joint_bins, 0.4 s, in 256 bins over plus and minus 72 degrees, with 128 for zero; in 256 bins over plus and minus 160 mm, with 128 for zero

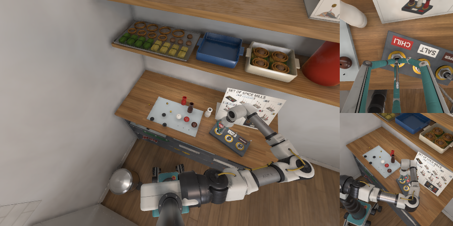R joints 57 90 -59 108 -92 86 -12, 391 -451 67, 0 0 -100, -86 -50 0, 10, tips 0 -10 199, 10 6 200, -10 7 200. Torso joints 362. Base. Camera 67 -18 1010, 48 -4 -87, -10 -100 -1

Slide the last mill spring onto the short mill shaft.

132 128 133 128 131 137 127 27 128 123 128 132 131 128 124 131 128 128 128 128 128
